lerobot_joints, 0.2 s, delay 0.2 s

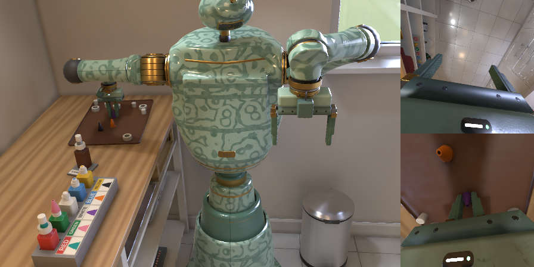R joints 119 95 89 93 -63 -83 13, -260 -542 900, 1 -1 -100, 5 -100 1, 20. L joints 131 29 -108 71 162 -124 83, 534 207 1240, 0 0 -100, 0 100 0, 110. Torso joints 353. Base. Camera 1401 111 1746, -86 -14 -49, -12 99 -6
{"right_j1.pos": 118.6, "right_j2.pos": 94.8, "right_j3.pos": 88.6, "right_j4.pos": 92.9, "right_j5.pos": -62.6, "right_j6.pos": -82.9, "right_j7.pos": 12.6, "right_grip.pos": 18, "left_j1.pos": 130.5, "left_j2.pos": 28.7, "left_j3.pos": -107.9, "left_j4.pos": 70.8, "left_j5.pos": 161.5, "left_j6.pos": -124.0, "left_j7.pos": 83.0, "left_grip.pos": 100, "t1.pos": 352.6, "forward.pos": 0.0, "left.pos": 0.0, "turn_left.pos": 0.0}

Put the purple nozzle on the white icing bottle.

{"right_j1.pos": 115.1, "right_j2.pos": 88.8, "right_j3.pos": 86.0, "right_j4.pos": 99.3, "right_j5.pos": -60.7, "right_j6.pos": -90.5, "right_j7.pos": 15.6, "right_grip.pos": 15, "left_j1.pos": 130.5, "left_j2.pos": 28.7, "left_j3.pos": -107.9, "left_j4.pos": 70.6, "left_j5.pos": 161.5, "left_j6.pos": -124.0, "left_j7.pos": 82.9, "left_grip.pos": 100, "t1.pos": 352.6, "forward.pos": 0.0, "left.pos": 0.0, "turn_left.pos": 0.0}
